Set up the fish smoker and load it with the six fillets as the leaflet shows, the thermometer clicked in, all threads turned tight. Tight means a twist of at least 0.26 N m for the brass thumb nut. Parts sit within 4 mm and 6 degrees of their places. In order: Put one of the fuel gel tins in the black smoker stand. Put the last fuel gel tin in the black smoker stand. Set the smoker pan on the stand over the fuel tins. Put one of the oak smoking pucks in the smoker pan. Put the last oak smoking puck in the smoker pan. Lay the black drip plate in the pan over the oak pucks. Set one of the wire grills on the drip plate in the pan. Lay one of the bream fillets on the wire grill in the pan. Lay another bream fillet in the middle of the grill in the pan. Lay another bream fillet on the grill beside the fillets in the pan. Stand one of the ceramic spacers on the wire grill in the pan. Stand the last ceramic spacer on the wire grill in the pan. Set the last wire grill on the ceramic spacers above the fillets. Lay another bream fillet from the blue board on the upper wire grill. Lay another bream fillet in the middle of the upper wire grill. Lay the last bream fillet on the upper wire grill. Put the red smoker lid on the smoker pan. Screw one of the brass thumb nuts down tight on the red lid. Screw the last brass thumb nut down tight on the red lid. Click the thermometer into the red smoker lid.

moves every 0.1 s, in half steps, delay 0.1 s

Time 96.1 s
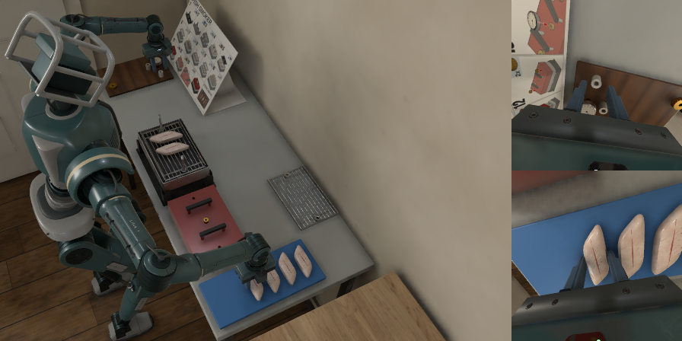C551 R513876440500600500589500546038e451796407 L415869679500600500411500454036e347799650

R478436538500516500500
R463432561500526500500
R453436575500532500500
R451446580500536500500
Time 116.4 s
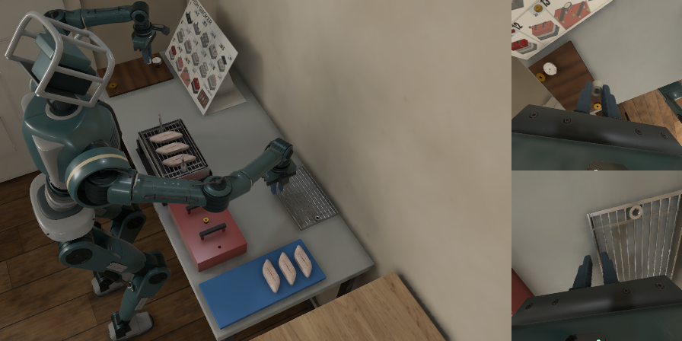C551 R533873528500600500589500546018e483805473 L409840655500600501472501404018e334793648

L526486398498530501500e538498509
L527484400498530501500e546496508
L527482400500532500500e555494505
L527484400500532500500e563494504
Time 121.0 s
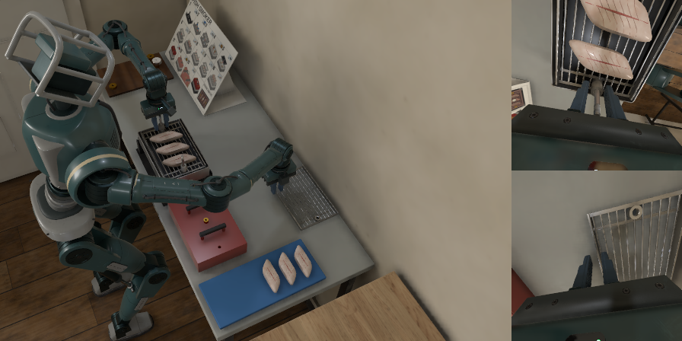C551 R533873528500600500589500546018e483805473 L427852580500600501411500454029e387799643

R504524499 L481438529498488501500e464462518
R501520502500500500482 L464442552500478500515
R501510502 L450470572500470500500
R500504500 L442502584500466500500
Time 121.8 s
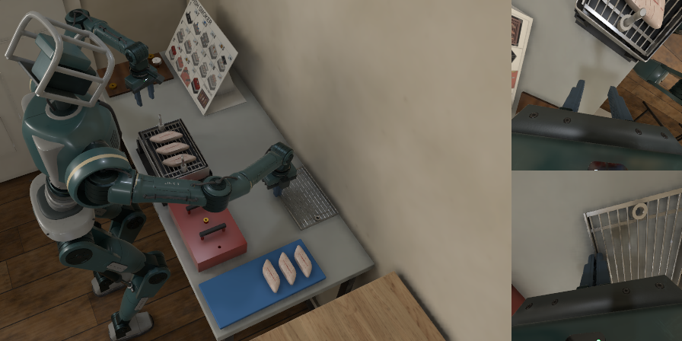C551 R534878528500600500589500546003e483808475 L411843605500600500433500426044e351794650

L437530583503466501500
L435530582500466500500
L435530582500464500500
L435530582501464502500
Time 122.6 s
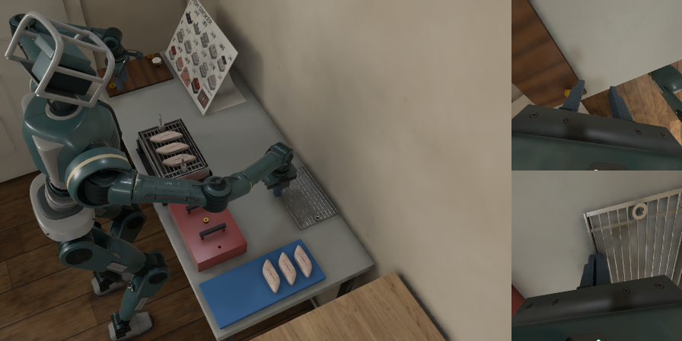C551 R533878528500600500589500546002e483808475 L382856641500600500482500402044e308790635

L442546569500470500500
L452552559502474499500
L471546537503484501500
L489538515501494502500
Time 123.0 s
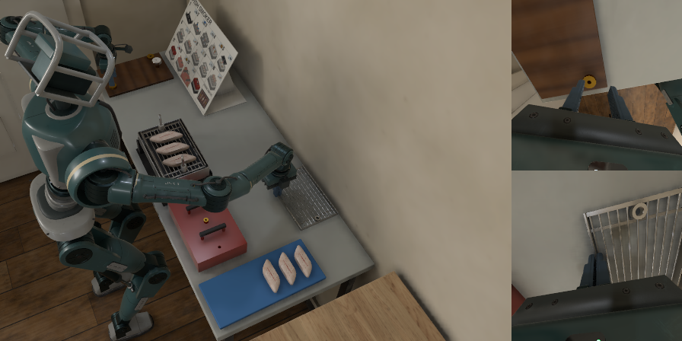C551 R533878528500600500589500546002e483808475 L370866656501600500505500400044e302789631

L499522503500498500500
hold
L500500500
hold
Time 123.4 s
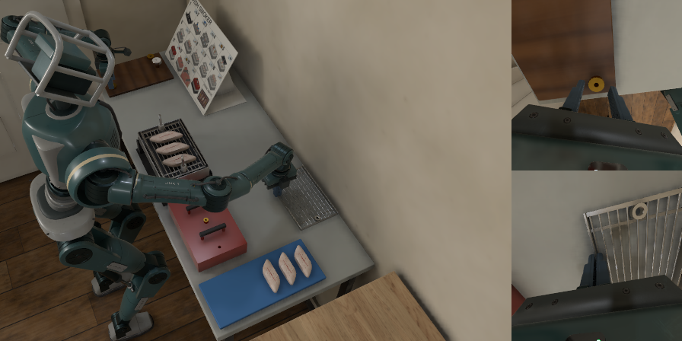C551 R533878528500600500589500546002e483808475 L368872658500600500509500400044e303789632

R500496500
R496474501
R489448504
R465430509
R440424516
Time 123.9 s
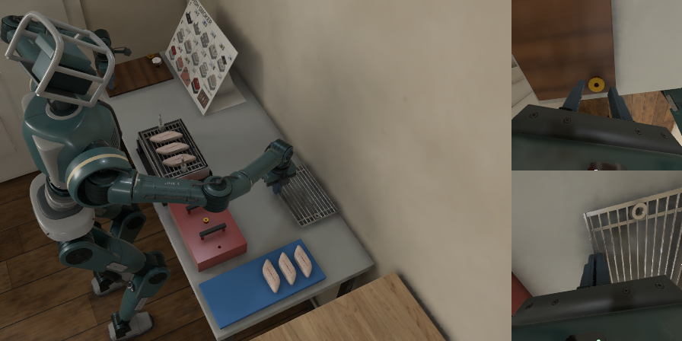C551 R532873528499600500589500546002e483805473 L369872658500600500508500400044e303789632

R422430521
R412438522
R407446524500500500500
R403452526
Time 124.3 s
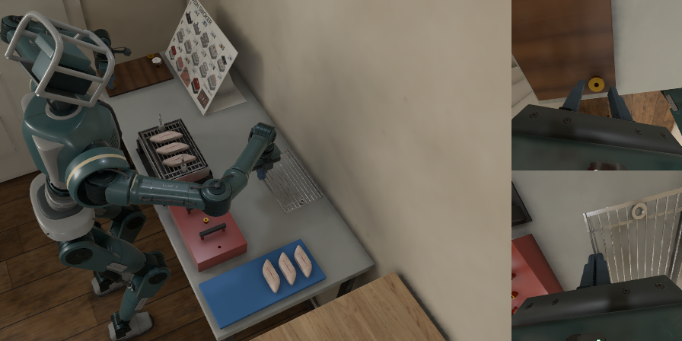C551 R516858532500600500589500546002e484798465 L368872658500600500508500400044e303789632

R401456526
R400458525
R401458526
R401460526
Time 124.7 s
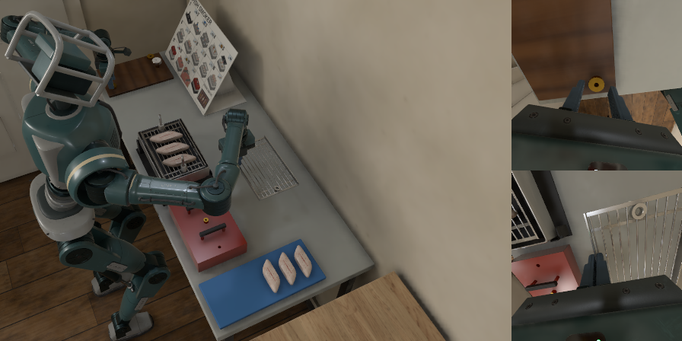C551 R495848537500600500589500545002e484794464 L368872658500600500508500400044e303789632

R399460527
R399460527501500502500
R401460526
R401460526
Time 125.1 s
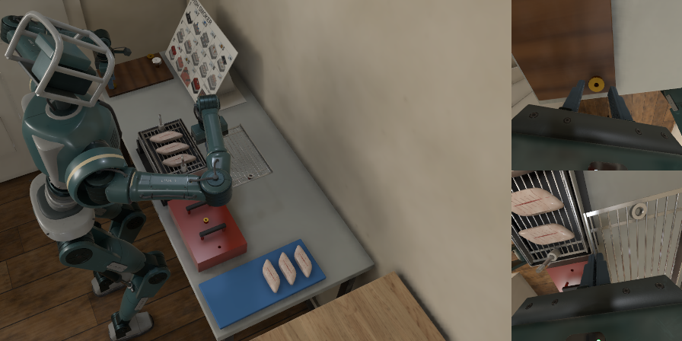C551 R473839543500600500589500545002e484791470 L368872658500600500508500400044e303789632

R400462525
R401462526
R401462526
R401464526
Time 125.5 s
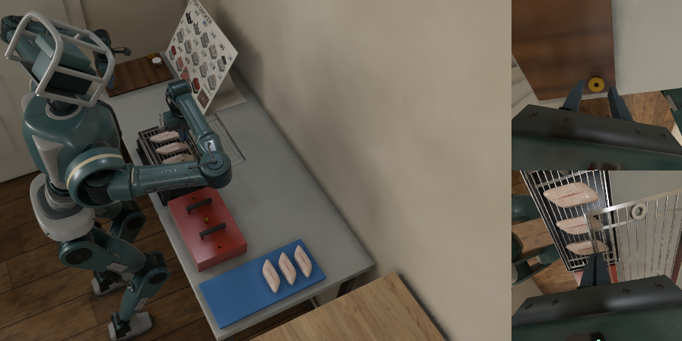C551 R451831549500600500589500545002e483786482 L369872658500600500508500400044e303789632

R404470523
R412480522
R438498517
R465514509
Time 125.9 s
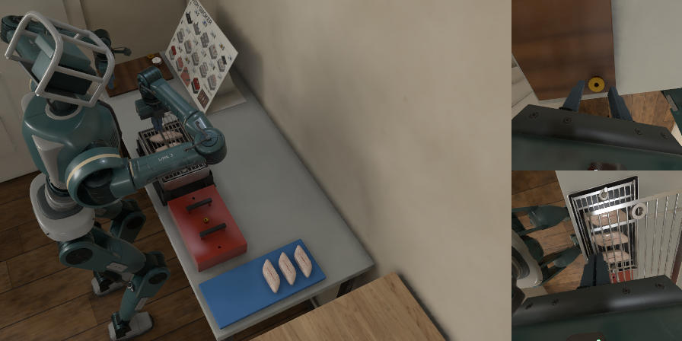C551 R430825554500600500589500545002e479780498 L368872658500600500508500400044e303789632

R486514503
hold
hold
hold
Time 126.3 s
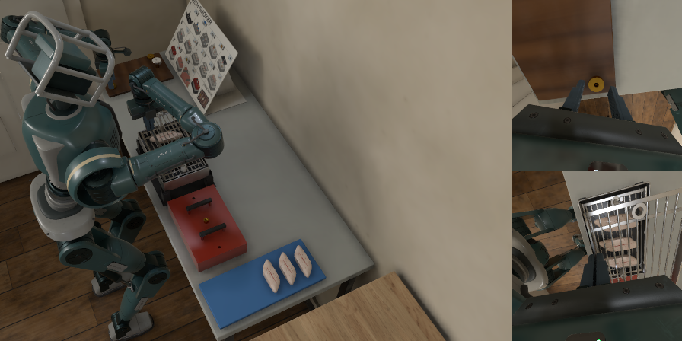C551 R425827555500600500589500545002e477781502 L369872658500600500508500400044e303789632

R488506507501500497500
R476514515502502495500
R472522517
R478526515501500497500
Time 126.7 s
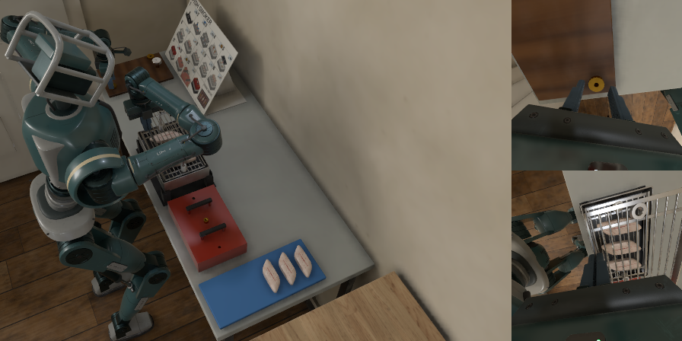C551 R422829557502600501589498545002e476781505 L368872658500600500508500400044e303789632

R488526509501500497500
R496522501
R499520498
R502518499
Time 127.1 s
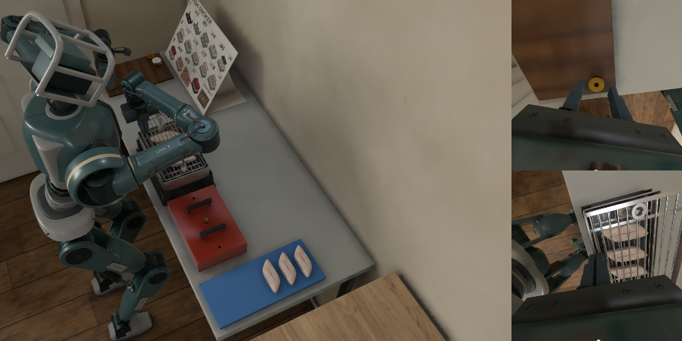C551 R420835559503600502589497545002e474783509 L368872658500600500508500400044e303789632

R500518500
R500516500
R500510500
hold
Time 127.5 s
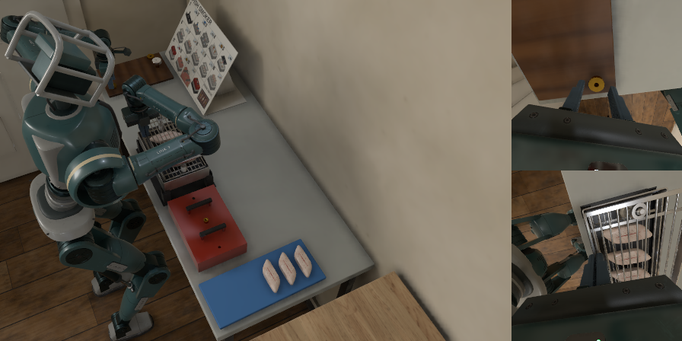C551 R420839559503600502589497545002e474785509 L368872658500600500508500400044e303789632

hold
hold
R500514500
R500530500498500501500
R500532500
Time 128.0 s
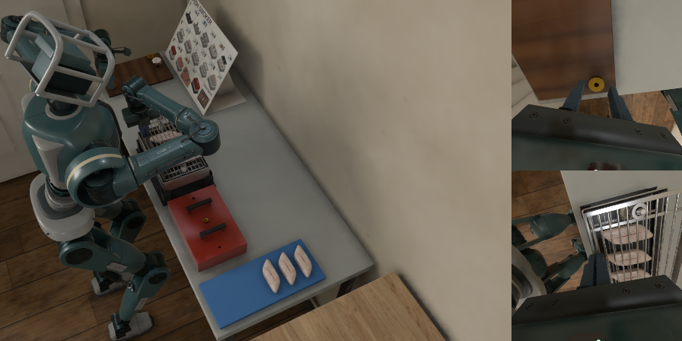C551 R420840559503600502589497545002e474786509 L368872658500600500508500400044e303789632

R502526499
R500516500
R500508500500500500512
hold
